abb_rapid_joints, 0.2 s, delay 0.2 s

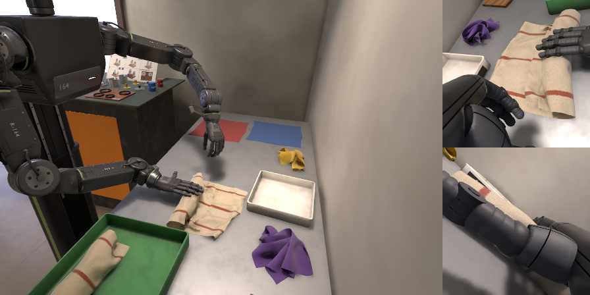R joints 16 15 -71 82 -53 -61 97, 464 -7 795, 52 0 -85, 85 1 52, 81, tips 102 1 26, 22 119 83, 4 129 86, -14 120 83, -33 106 68. L joints 70 47 -97 92 85 -43 2, 498 155 913, -26 0 -97, -69 70 19, 32, tips 13 -17 104, 18 -61 105, 3 -62 105, -10 -62 102, -23 -64 92. Torso joints 831. Base. Camera 755 -643 1383, -22 85 -48, 97 26 3
T_ROB_R: MoveAbsJ [16.0,14.8,-71.2,81.9,-53.2,-61.2,96.5], vmax, fine, tool0;
T_ROB_R: g_MoveTo 80.6;
T_ROB_R: Set_thumb [102.2,1.0,26.2];
T_ROB_R: Set_index [22.0,119.2,82.6];
T_ROB_R: Set_middle [3.8,128.6,85.7];
T_ROB_R: Set_ring [-14.5,120.4,82.7];
T_ROB_R: Set_little [-33.4,106.1,68.0];
T_ROB_L: MoveAbsJ [70.0,47.2,-96.7,92.2,85.2,-42.9,1.6], vmax, fine, tool0;
T_ROB_L: g_MoveTo 31.9;
T_ROB_L: Set_thumb [12.5,-17.2,104.5];
T_ROB_L: Set_index [17.9,-61.4,105.0];
T_ROB_L: Set_middle [3.1,-62.1,105.3];
T_ROB_L: Set_ring [-10.2,-62.1,101.8];
T_ROB_L: Set_little [-23.2,-63.9,91.8];
Set_torso [830.7];
Set_base [0.0,0.0,0.0];

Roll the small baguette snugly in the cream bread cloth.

T_ROB_R: MoveAbsJ [19.3,14.1,-70.2,80.1,-45.4,-59.2,92.6], vmax, fine, tool0;
T_ROB_R: Set_thumb [102.5,1.0,26.6];
T_ROB_R: Set_index [22.9,117.5,84.8];
T_ROB_R: Set_middle [3.8,128.5,85.9];
T_ROB_R: Set_ring [-14.4,119.6,83.8];
T_ROB_R: Set_little [-33.5,105.9,67.3];
T_ROB_L: MoveAbsJ [70.0,46.9,-96.6,91.8,85.6,-43.0,1.3], vmax, fine, tool0;
T_ROB_L: g_MoveTo 32.1;
T_ROB_L: Set_thumb [12.2,-16.5,104.6];
T_ROB_L: Set_index [17.9,-61.9,105.2];
T_ROB_L: Set_middle [3.0,-61.9,105.4];
T_ROB_L: Set_little [-23.8,-63.9,91.6];
Set_base [0.0,-0.1,0.0];
